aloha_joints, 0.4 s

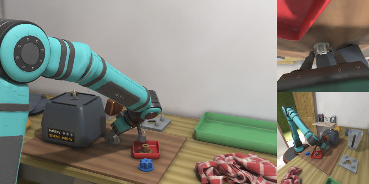R joints 37 9 111 49 67 -111, 670 -261 39, 44 54 -72, -78 63 0, 58. Camera -452 -322 539, 96 -3 -28, -2 -100 3
[0.641, 0.160, 1.940, 0.857, 1.174, -1.935, 0.52]

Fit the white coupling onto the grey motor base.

[0.642, 0.161, 1.941, 0.859, 1.171, -1.939, 0.01]
